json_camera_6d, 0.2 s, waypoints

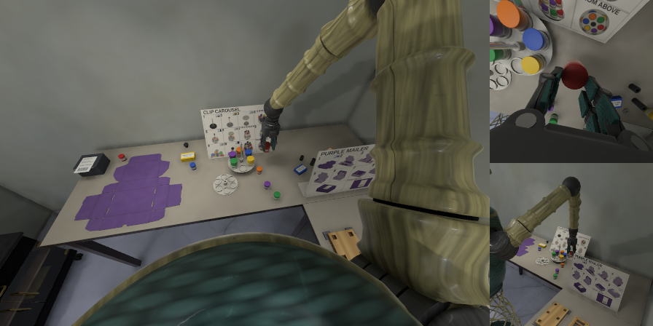R 127 -96 900, 0 65 76, 98 -15 13, 41. Base. Camera 781, 0 -65 -76
{"arm": {"position": [0.127, -0.096, 0.900], "rotation": [-0.195, -0.746, 0.636, 0.981, -0.149, 0.126], "gripper": 0.041}, "base": [0.000, 0.000, 0.000]}

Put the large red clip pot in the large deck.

{"arm": {"position": [0.050, -0.064, 0.866], "rotation": [-0.243, -0.733, 0.635, 0.970, -0.182, 0.160], "gripper": 0.037}, "base": [0.000, 0.000, 0.000]}
